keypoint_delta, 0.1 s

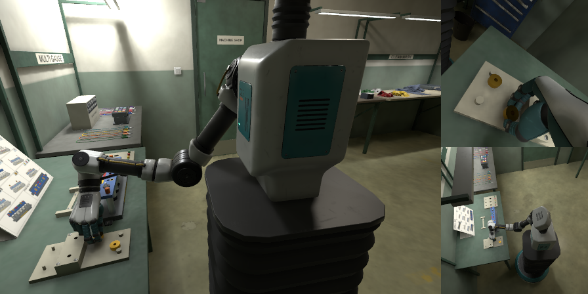R -389 520 547, 0 100 0, 18 0 -98, 22, tips 16 27 124, 23 64 125, 6 64 125, -10 40 63, -21 39 57. Base. Camera 555, 0 38 93, 100 0 0

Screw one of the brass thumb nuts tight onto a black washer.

R499462500504501485498501515t501519494i499492497m500491496r500500498l501501498 B500500500
